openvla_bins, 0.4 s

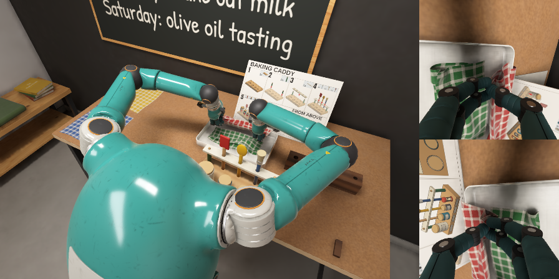R 225 -25 1080, 22 35 91, -41 88 -24, 0, tips 0 -9 143, 12 4 141, -12 0 146. L 50 -89 1145, 22 36 91, 42 -88 24, 0, tips 0 4 142, 12 -4 144, -12 -1 146. Base. Camera 828, 0 -70 -71

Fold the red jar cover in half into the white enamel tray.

120 146 126 131 129 127 0 128 128 128 128 128 128 128 128 128 120 146 126 132 130 126 1 128 128 128 128 128 128 128 128 128 128 128 128
